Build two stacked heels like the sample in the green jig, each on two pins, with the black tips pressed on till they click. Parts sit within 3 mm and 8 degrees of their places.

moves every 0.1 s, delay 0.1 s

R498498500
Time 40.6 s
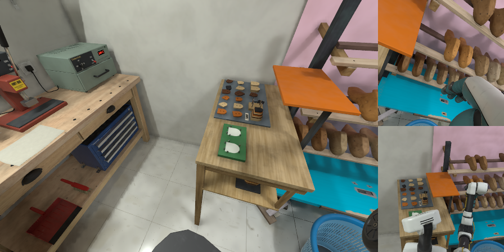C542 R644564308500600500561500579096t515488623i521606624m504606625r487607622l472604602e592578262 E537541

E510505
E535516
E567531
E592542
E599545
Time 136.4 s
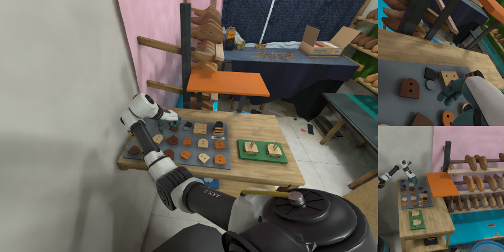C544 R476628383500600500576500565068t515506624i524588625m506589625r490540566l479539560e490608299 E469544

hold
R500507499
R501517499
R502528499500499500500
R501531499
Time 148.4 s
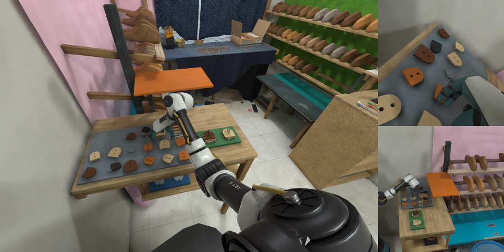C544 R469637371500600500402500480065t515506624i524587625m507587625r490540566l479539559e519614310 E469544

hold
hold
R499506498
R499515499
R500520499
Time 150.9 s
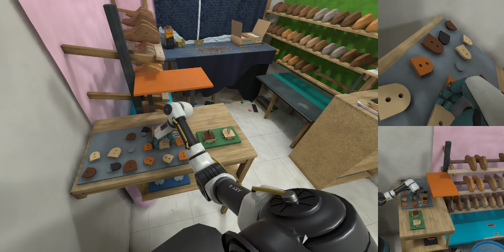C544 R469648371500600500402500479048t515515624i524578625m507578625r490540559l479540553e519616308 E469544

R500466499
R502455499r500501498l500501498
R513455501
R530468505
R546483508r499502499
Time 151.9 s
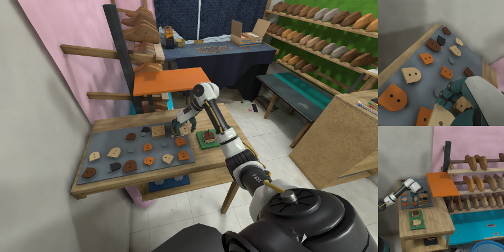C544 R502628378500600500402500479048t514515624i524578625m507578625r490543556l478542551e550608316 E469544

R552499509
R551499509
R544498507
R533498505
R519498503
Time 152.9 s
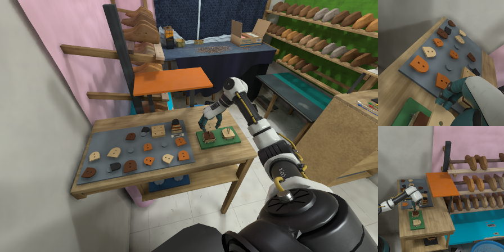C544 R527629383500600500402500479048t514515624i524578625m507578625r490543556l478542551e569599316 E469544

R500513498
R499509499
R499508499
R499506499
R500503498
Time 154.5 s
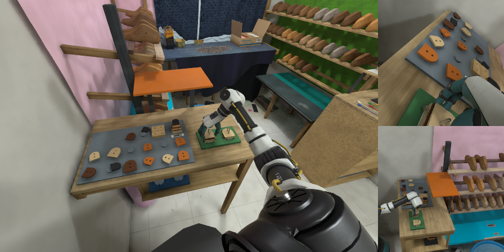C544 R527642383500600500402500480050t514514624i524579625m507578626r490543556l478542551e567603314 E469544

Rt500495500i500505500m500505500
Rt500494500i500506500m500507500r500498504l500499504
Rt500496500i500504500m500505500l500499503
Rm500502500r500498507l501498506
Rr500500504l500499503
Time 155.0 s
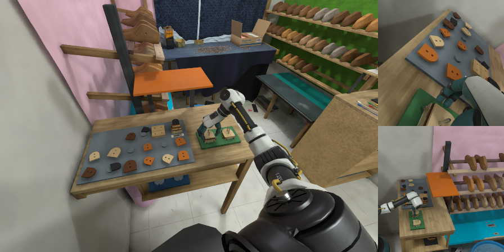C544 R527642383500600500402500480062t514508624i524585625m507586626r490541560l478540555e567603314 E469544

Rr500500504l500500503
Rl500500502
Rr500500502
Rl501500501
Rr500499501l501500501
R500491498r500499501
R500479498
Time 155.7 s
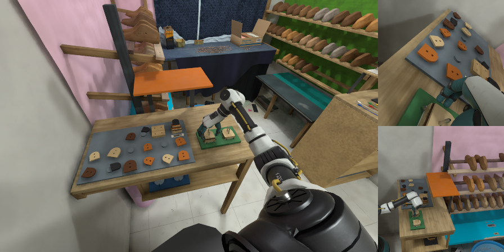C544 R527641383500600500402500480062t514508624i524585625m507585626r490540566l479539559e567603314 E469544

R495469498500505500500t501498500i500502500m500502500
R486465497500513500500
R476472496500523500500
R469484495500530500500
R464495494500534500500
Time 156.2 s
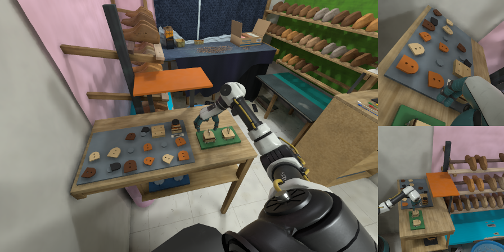C544 R519629382500600500400500508066t515506624i524587625m507587626r490540566l479539559e571602312 E469544

R463499494500536500500
R463499495500536500500
R464499495500535500500
R464499495500536500500
R464498495500536500500
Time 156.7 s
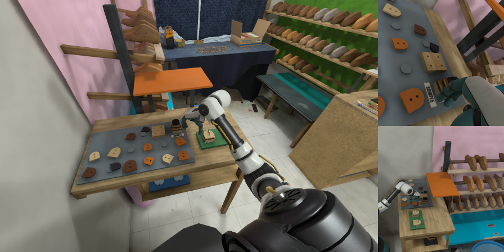C544 R501629380500600500424500565066t515506624i524587625m507587626r490540566l479539559e552618304 E469544

R465502495500534500500
R469509495500530499500
R478517496500522498500
R490521497500511498500
R498519498
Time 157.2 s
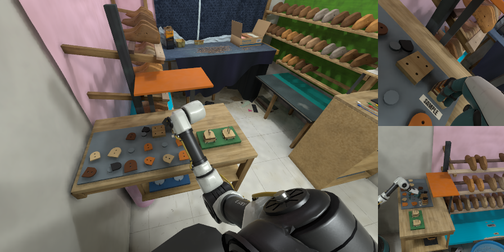C544 R489634379500600500460500591066t515506624i524587625m507587626r490540566l479539559e525626294 E469544

hold
hold
R499498499
hold
R499500499500499500500
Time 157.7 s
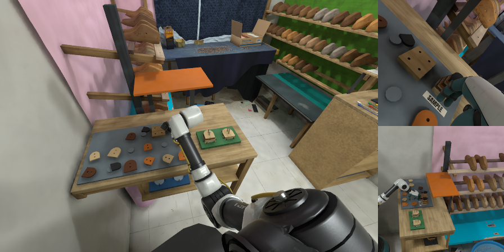C544 R489637379500600500460501592066t515506624i524587625m507587626r490540566l479539559e524627292 E469544

R499506500500498500500
R499514501500497500500
R499518501501497500500
R499519500
R499517499
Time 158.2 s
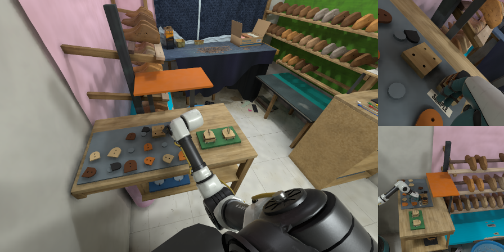C544 R489644380500600500456500590066t515506624i524587625m507587626r490540566l479539559e526628290 E469544

R499513498
R500507498
hold
hold
Rt500506500i500494500m500494500
Rt500512500i500488500m500488500
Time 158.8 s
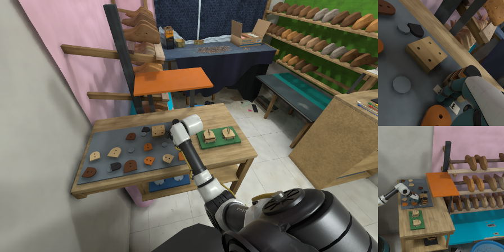C544 R489648379500600500456500590066t515506624i524587625m507587626r490540566l479539559e526629289 E469544

Rt500512500i500488500m500488500
Rt500501500i500499500m500499500
Rt500504500i499500500m500499499r500500499l500500499
Rt500510498i499498499m500497498r500500497l500500497
Rt500511498i499496499m500495498
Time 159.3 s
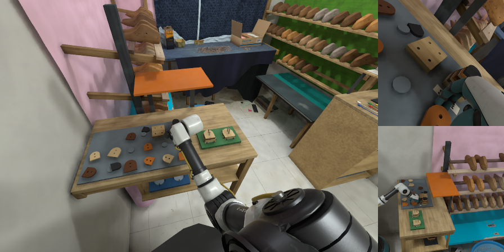C544 R489648379500600500456500590049t515514625i524578626m507579625r490540565l479539559e526629289 E469544

Rt500511498i500493499m500493498r500500497l501501497
Rm500492499r500500497
Rl501501498
Rt501511499r500500497l500500498
hold
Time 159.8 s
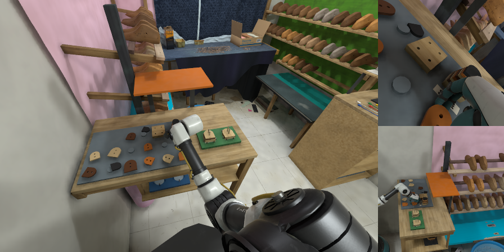C544 R489648379500600500456500590047t515515624i524577625m507578625r490540561l479541554e526629289 E469544

R499492499t501512499i499495500m499494499r500501497l500500498
R499480499
R500464500
R502452499r500501499l500501499
R513453501500502500500
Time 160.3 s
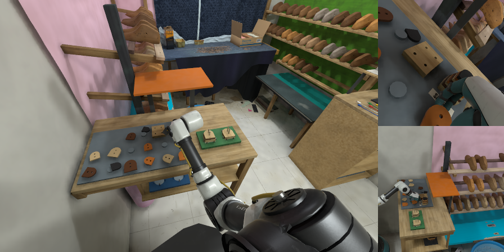C544 R489639380500600500456500590047t515515624i524577626m506578625r490541557l479541552e525626293 E469544

R531466504499506500500
R548481508499510500500r500501499
R555492509500511500500
R555497509500511500500
R552498508500511500500
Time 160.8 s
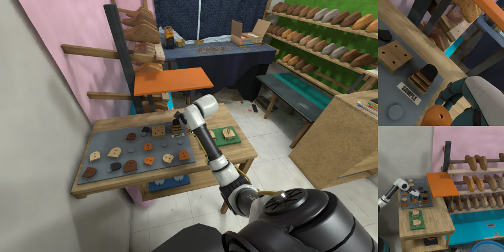C544 R508627383500600500469500595047t515515624i524577626m506578625r490542556l478542551e550622300 E469544

R544497507500509500500
R532498504500507500500
R519498502
R508499501500502500500
R501498500
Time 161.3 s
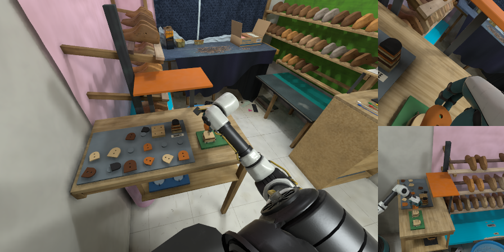C544 R526627386500600500480500598047t515515624i524577626m506578625r490542556l478542551e569614301 E469544

hold
hold
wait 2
R500499500
hold
Rt499511499m501494499r499501499
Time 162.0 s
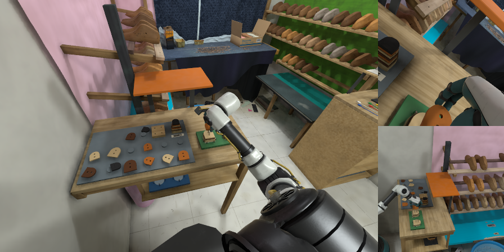C544 R526627386500600500481500598047t515515624i524577626m506578625r490542556l478542551e569614301 E469544

hold
hold
R499507499501499500500
R498515499
R499517499500499500500t501512499i499495499
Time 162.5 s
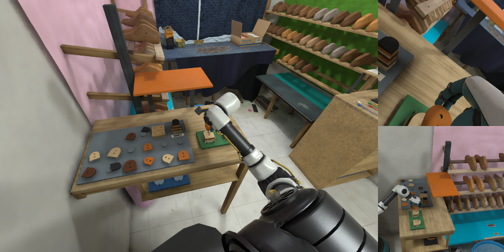C544 R526629386500600500480500598047t514515624i524577626m507578626r490543556l478542551e569615299 E469544

R499512499
R499509499
R499507499
R499503499
hold
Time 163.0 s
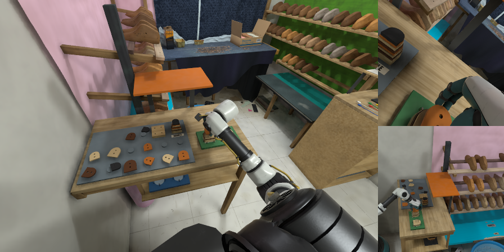C544 R526636386500600500480500598047t514515625i523577625m507578626r490543556l478542551e568617297 E469544

Rt502512498
hold
hold
R499504499
R499509499
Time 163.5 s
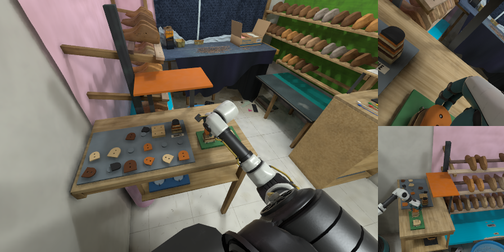C544 R526636386500600500480500598047t515515624i523577625m507578626r490543556l478542551e568617297 E469544

R499512499
R499509499t500509499i500496499m500495499
R499505499t500503500i500499500m500498500
Rt500499500i500501500m500501500
Rt500497500i500503500m500504500
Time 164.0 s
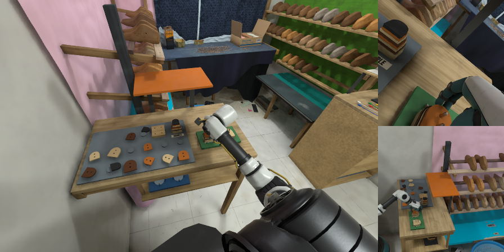C544 R526640386500600500480500598048t515514624i524578625m507578625r490543556l478542551e567618295 E469544

Rt500495500i500505500m500506500
Rt500493500i500507500m500508500r500498504l500499502
Rt500495500m500505500r500499504l501498505
Rt500498500m500502500r500498507l500499504
hold
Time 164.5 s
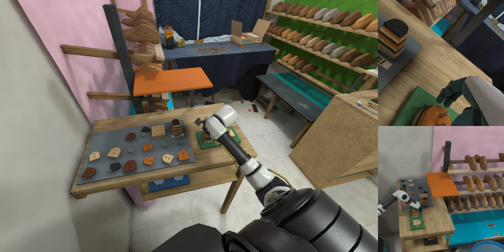C544 R526641386500600500480500598063t515507624i524585625m507587625r490541560l478540555e567619295 E469544

Rr500501503l500500502
Rr500500502
Rr500500502l501500502
hold
Rr500500502l501500501
R499492499l500500501
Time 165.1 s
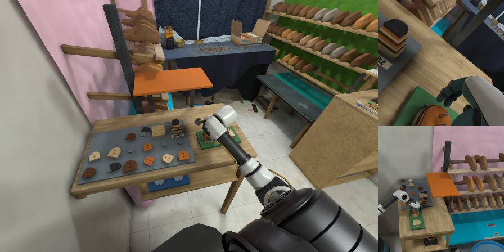C544 R526641386500600500480500598064t515507624i524585625m507587625r490541565l479540558e567619295 E469544

R499480499l500499501
R493471503500503500500
R481469509500509500500
R467476516500516500500
R455487522500521499500
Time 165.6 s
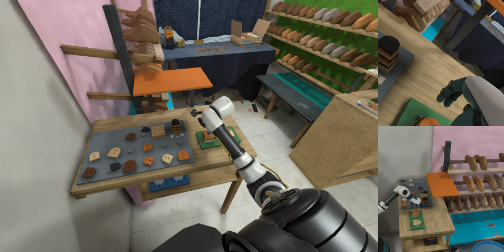C544 R519629390499600501491499600064t515507624i524586625m507586625r490541566l478539559e552620302 E469544

R448496524500523499500
R446499525500524499500
R450498524500524499500
R455498521500522499500
R463498516501518499500
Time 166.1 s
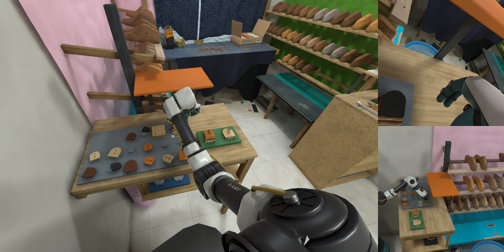C544 R496629402500600499531501595064t515507624i524586625m507586625r490541566l478539559e512612310 E469544

R472498512501513499500
R483498507501508500500
R493498502501503500500
hold
hold
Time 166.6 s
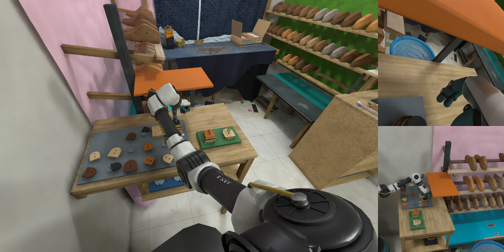C544 R488629406500600500543500590064t515507624i524586625m507586625r490541566l478539559e504605312 E469544

hold
hold
B500500509
B500500524
B500500541
B500500554
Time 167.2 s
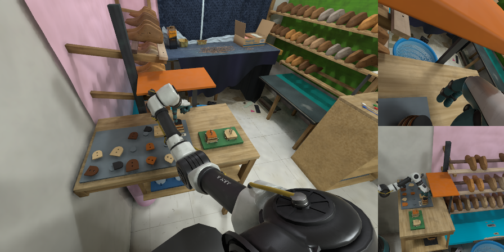C544 R488629406500600500543500590064t515507624i524586625m507586625r490541566l478539559e502606312 E469544

B500500564
B500500570
B500500570
B500500566
B500500555
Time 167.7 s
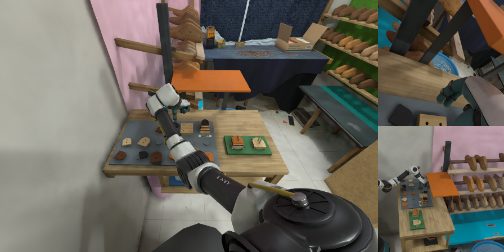C544 R488629406501600500543500590064t515507624i524586625m507586625r490541566l478539559e502606312 E469544

B500500543
B500500526
hold
hold
hold
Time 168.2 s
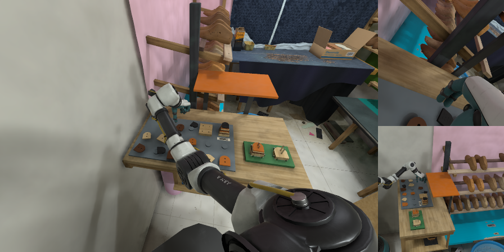C544 R488629406501600500543500590064t515507624i524586625m507586625r490541566l478539559e504606312 E469544

hold
hold
hold
R499507498
R499517498
R499527498
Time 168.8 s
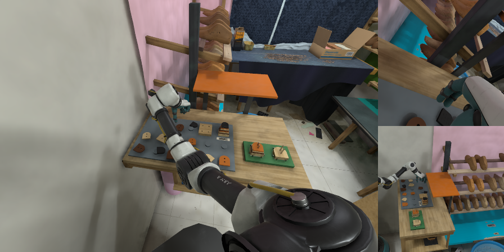C544 R488631406501600500543500590064t515507624i524586625m507586625r490541566l478539559e504607311 E469544

R499530499
R499529498
R499524498
R499518498
R499515498
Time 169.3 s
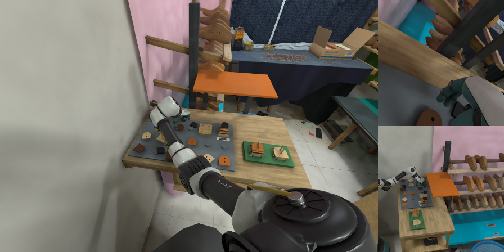C544 R488645406501600500543500590064t515507624i524586625m507586625r490541566l478539559e505609309 E469544

R499508499
hold
R500498499
Rt500506500i500494500m500494500
Rt500512500i500488500m500488500
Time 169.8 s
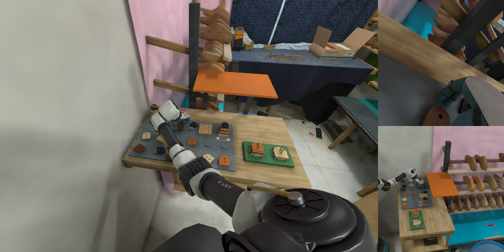C544 R487649406500600500543500590061t515509624i524584625m507585626r490541566l478539559e505610309 E469544

Rt500512500i500488500m500488500
Rt500509500i500495500m500494500
Rt500500499i500499500m499499500
Rt500505499i499498500m499498499r500500499
Rt500509498i499495499m500495498r500500497l501500497
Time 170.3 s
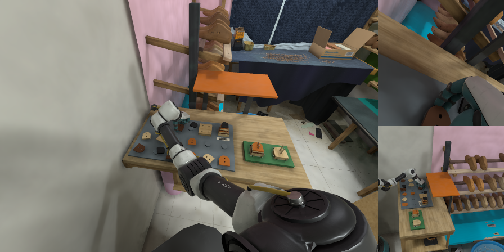C544 R487649406500600500543500590046t515515624i524576626m506577626r490541566l478539559e505610309 E469544

Rt501512499
Rt501512499i500493499m500493499r500500497
Rm500494499r500500497l501501498
Rl501501498
Rr500500497l500501498
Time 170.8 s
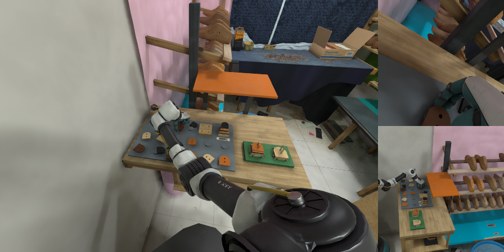C544 R487649406500600500543500590044t515516624i524575625m506576625r490540561l479540555e505610309 E469544

hold
Rr500501497l500500498
hold
Rr500501497l500501498
R499497498
hold
Rr500501499l500501499
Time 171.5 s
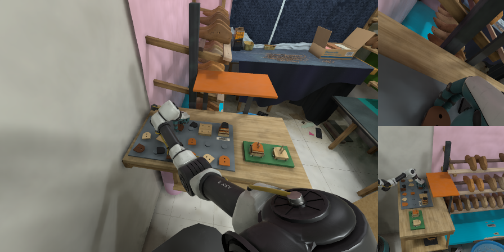C544 R487648406500600500543500590044t515516624i524575625m506576625r490541557l478541552e505610309 E469544

hold
hold
R500486498
R500473498
R500458499
R502452497500499500500
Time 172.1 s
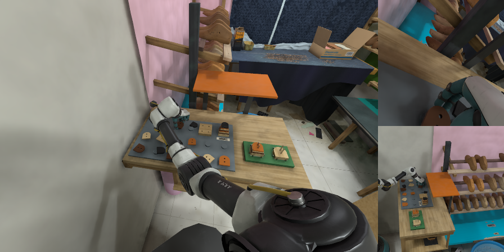C544 R487640406500600500543500590044t515516624i524575625m506576625r490542556l478542551e505609310 E469544

R513454492500493500500
R527465485500487500500
R541481478499481500500
R547492475500478500500
R550498474500476500500
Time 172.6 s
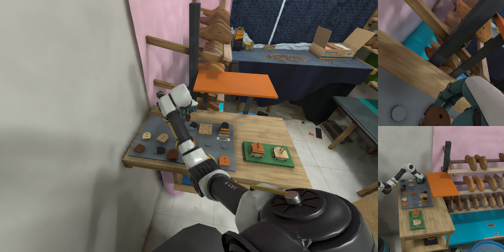C544 R502625399500600500520500598044t515516624i524575625m507576625r490542556l478542551e520616308 E469544

R548499474500477500500
R545498476500478500500
R539498478500480500500
R529498483499485500500
R519499488499490500500
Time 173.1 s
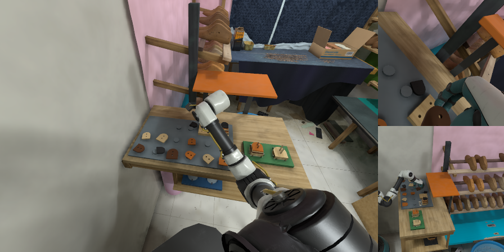C544 R522625388501600501485499599044t515516624i524575625m507576625r490542556l478542551e560617302 E469544

R509499494499495500500
hold
hold
hold
hold
